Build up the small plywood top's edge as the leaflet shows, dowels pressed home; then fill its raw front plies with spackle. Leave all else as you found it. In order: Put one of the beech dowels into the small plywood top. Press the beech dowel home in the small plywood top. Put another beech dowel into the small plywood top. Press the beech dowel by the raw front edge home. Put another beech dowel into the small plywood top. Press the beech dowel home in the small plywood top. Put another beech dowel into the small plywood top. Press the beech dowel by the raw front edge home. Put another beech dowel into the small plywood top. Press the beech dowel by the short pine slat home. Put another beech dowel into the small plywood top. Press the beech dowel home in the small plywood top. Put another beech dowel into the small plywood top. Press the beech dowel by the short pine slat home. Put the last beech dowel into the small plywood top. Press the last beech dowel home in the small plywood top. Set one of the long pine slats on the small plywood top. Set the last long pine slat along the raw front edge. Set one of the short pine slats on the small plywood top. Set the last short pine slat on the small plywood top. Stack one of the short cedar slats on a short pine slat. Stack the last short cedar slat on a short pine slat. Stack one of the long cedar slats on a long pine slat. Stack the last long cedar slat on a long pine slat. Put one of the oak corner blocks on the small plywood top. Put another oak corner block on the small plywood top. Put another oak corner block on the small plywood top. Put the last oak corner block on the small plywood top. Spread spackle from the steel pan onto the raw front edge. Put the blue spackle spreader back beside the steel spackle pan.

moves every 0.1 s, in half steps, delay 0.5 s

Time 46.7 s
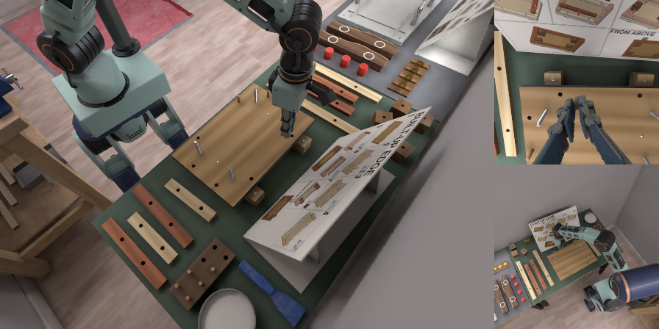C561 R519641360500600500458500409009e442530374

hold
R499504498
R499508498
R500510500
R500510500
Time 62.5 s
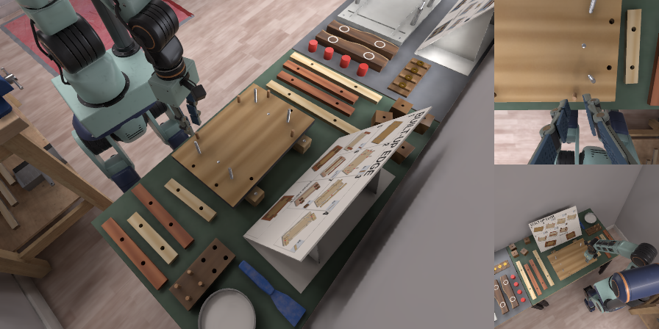C561 R454640363501600501455501411026e397510388

R504520397498516501500
R505522396498516501500
R506522398499516498500
R504520397497516499500
R504520397497516499500
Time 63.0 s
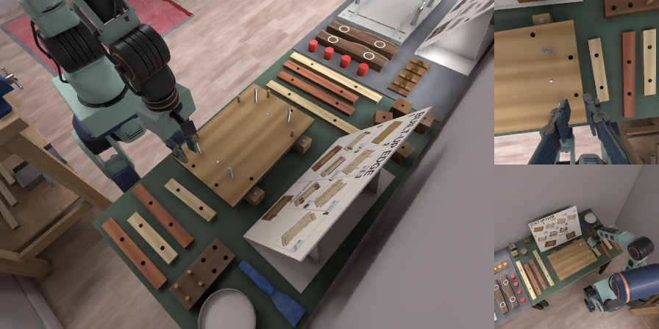C561 R455637336501600501443501418026e401511380

R505522399497514499500
R505524396497514499500
R504526397497516499500
R504530402499516498500
R505536408499514498500
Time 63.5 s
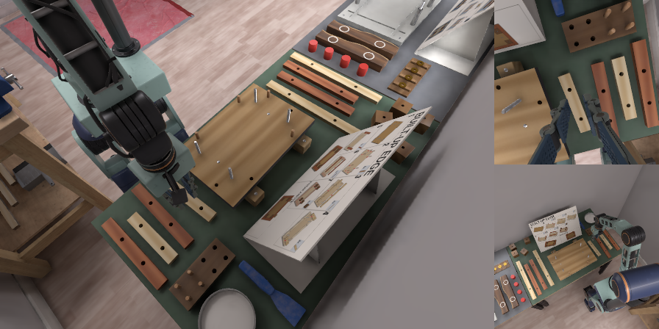C561 R456642308500600501432500427026e411517362

R503538431497512499500
R503536458497510499500
R501522483
R501508495
hold
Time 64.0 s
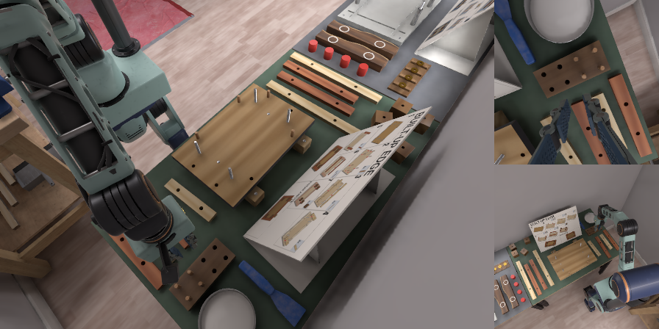C561 R458650281500600501422501438026e418529343

hold
R500514500
R500530500
R500534500
R500526500
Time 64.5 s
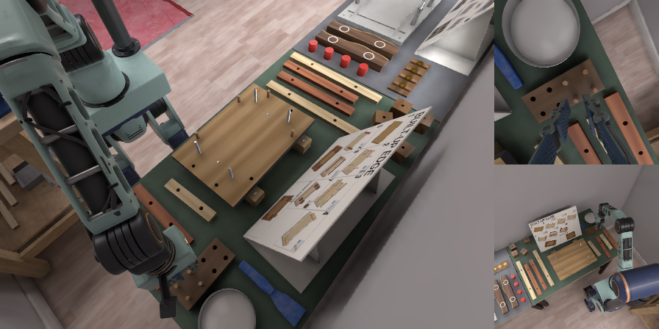C561 R458656273500600500419500442026e421537335

R501516502
R501508502
hold
hold
R499500498500500500474
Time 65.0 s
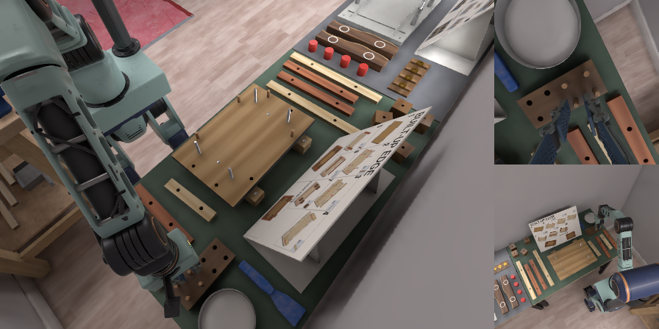C561 R458661273500600500419500442026e422539334

hold
R500500500
hold
hold
hold
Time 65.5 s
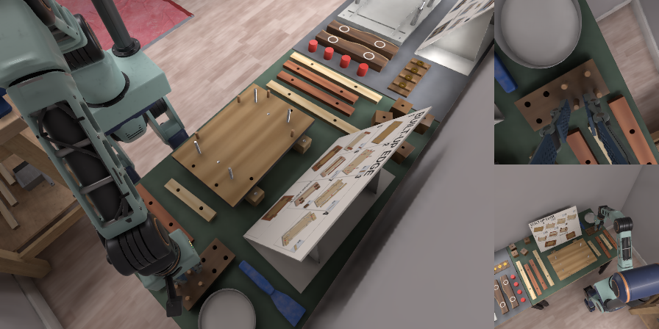C561 R458663273500600500419500442026e423540333

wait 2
R500476500
R500452507
R497442537
R494446571
R496456594
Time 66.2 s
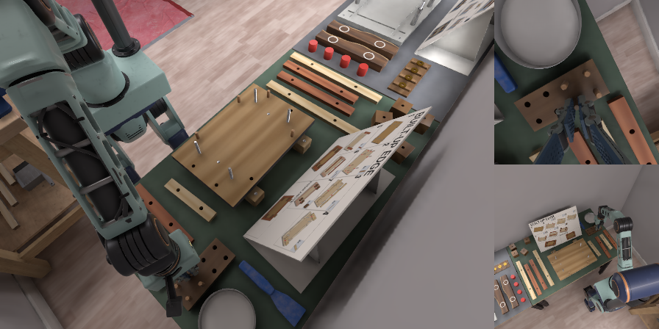C561 R458663273500600500419500442009e423540333

R495468604
R493476605
R494478606
R494480606
R494484606
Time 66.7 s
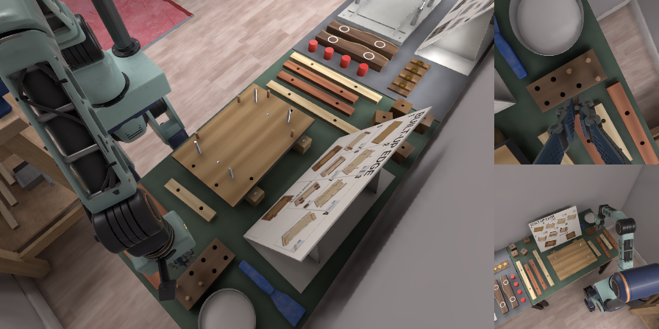C561 R457652280501600499419500442009e419531342

R494484606
R493486609
R492492607
R494502599
R497522565
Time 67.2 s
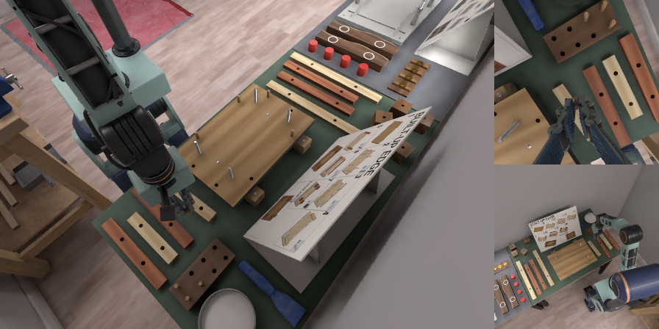C561 R455645309501600499418500442009e413518361

R499538526
R501530506
hold
R498500501
hold
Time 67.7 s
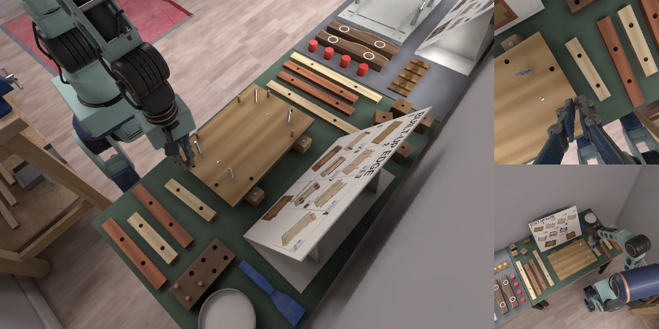C561 R453642338501600499418500442009e404512378

hold
R500504500
R501506497
R501508497
R500508500
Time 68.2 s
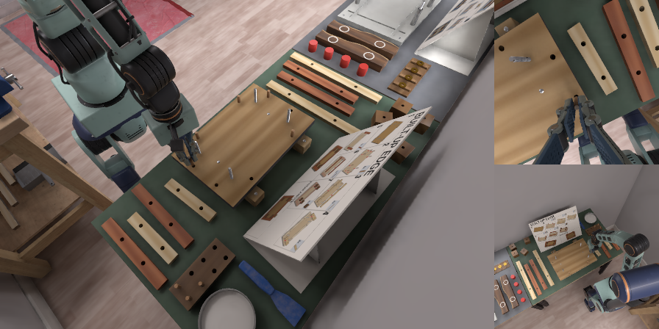C561 R453648341500600500418500442009e406512376

R501510502
R500510500
R500506500
hold
hold
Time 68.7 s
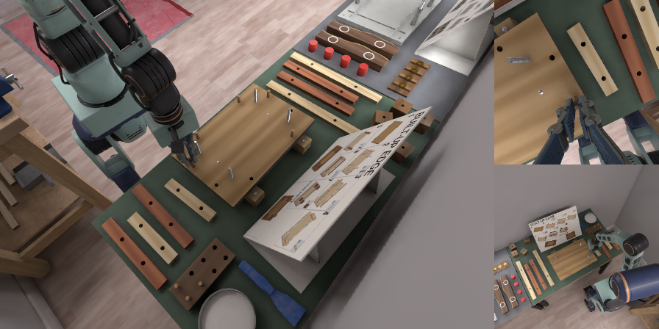C561 R453649341500600500418500442009e407513375

R499506498
R499510498500500500510
R499508498500500500506
hold
hold
R501496502
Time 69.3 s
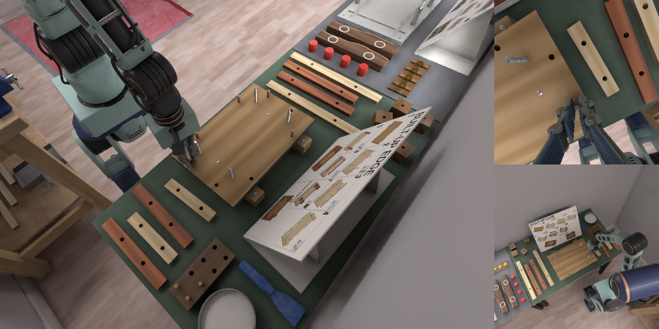C561 R453650341500600500418500442009e408513375

R500484500
R498472501
R498478501
R500490500500500500485
R500500500
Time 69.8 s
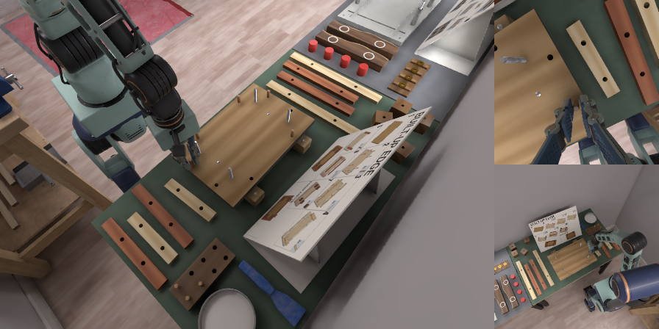C561 R453652341500600500418501442015e409513374

R500504500
R500508500
R500514500
R498522501
R496528500
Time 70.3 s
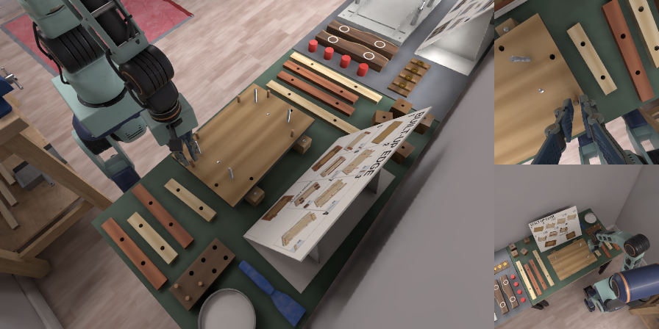C561 R453647341501600500418501442013e406512377

R496532500
R496532500
hold
hold
R496510500
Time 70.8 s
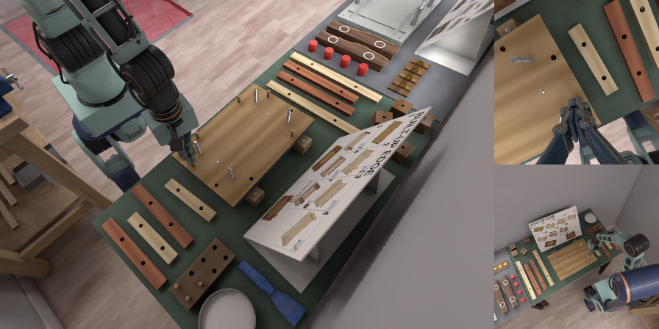C561 R454648341501600500418501442000e407512376

R496496500501500502520
R497486499
R497478499
R500484500
hold
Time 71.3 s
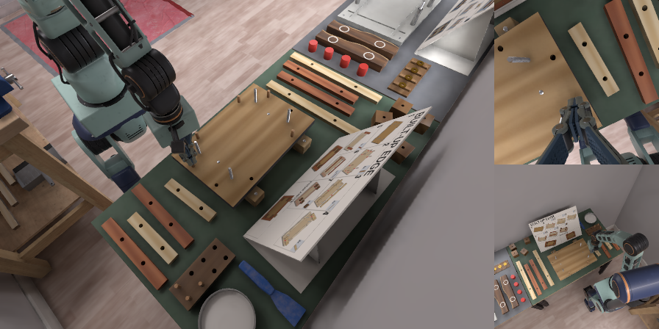C561 R454649341501600500418501442000e408513375

hold
hold
hold
hold
R501482490
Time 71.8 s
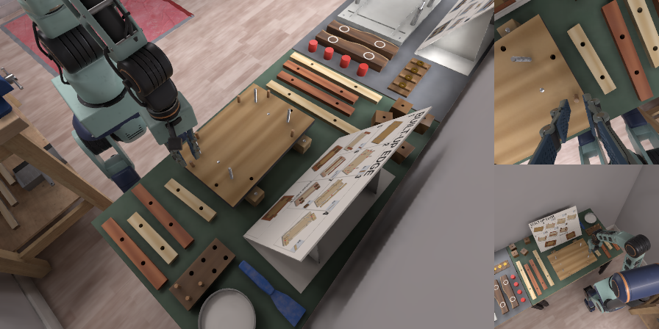C561 R453646341501600500418501442026e405512377

R503466475
R509472441
R514490410
R518504394
R516510395
R516514395
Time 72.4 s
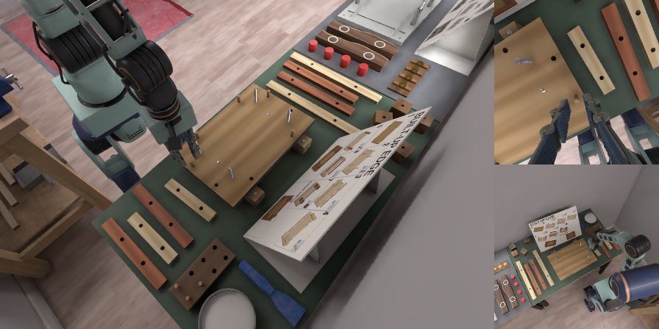C561 R453643340501600500418501442026e405512378

R516516395
R516516395
R516516395
R517520396
R517522396
